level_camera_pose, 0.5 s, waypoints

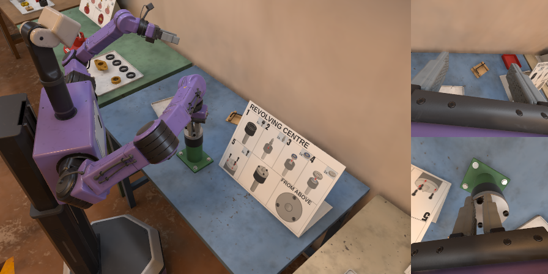R -52 898 915, 0 100 0, -98 0 21, 16. L -137 731 1306, 92 40 5, 20 -35 -91, 94. Base. Camera 1883, -1 71 70, 100 1 0
R487725479500600500402500521016 L466683576592540505520465409094 B500500500

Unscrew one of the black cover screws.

R487727479500600500402500521016
